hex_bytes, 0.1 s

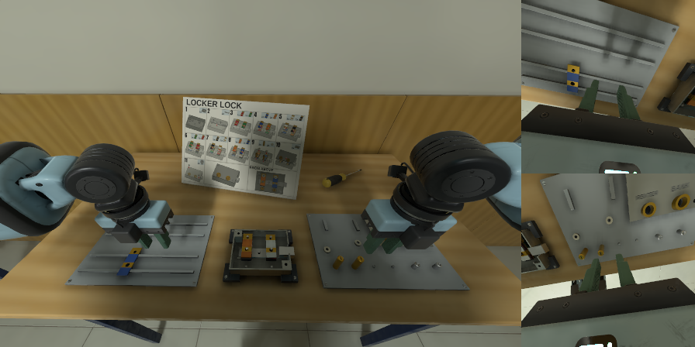R 242 343 175, 0 100 0, 100 0 1, 29. L -240 378 204, -1 100 0, 100 1 0, 34. Base. Head 0 40. Camera 445, 0 64 77, 100 0 0

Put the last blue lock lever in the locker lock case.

800800800800800800BD47EF71F808800800800B12800800800800800
